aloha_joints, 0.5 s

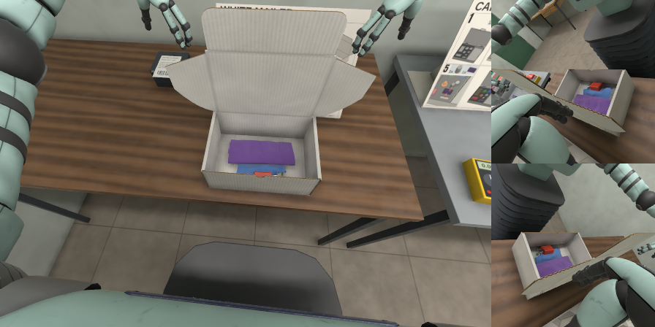R joints 88 44 -43 47 161 -145 -30, 578 -225 302, 5 -9 -99, -46 88 -10, 81, tips 13 -10 104, 18 87 105, 3 89 105. L joints 87 46 -43 51 161 -143 -28, 572 227 303, 4 9 -100, 43 90 10, 81, tips 13 10 103, 18 -89 104, 3 -90 105. Torso joints 242. Base. Head 6 54. Camera 131 7 568, 47 6 -88, 10 -100 -1
[1.517, 0.807, -0.754, 0.895, 2.813, -2.489, -0.496, 1.00, 0.013, 0.010, 0.103, 0.018, -0.089, 0.104, 0.003, -0.090, 0.105, 1.542, 0.772, -0.756, 0.822, 2.818, -2.532, -0.528, 1.00, 0.013, -0.010, 0.104, 0.018, 0.087, 0.105, 0.003, 0.089, 0.105, 0.242, 0.000, 0.000, 0.000, 0.098, 0.949]

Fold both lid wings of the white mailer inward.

[1.447, 0.864, -0.727, 1.180, 2.787, -2.353, -0.394, 0.73, 0.013, -0.005, 0.104, 0.018, -0.074, 0.105, 0.003, -0.076, 0.105, 1.464, 0.844, -0.731, 1.129, 2.806, -2.396, -0.420, 0.76, 0.012, 0.003, 0.105, 0.018, 0.077, 0.106, 0.003, 0.076, 0.106, 0.242, 0.000, 0.000, 0.000, 0.099, 0.948]
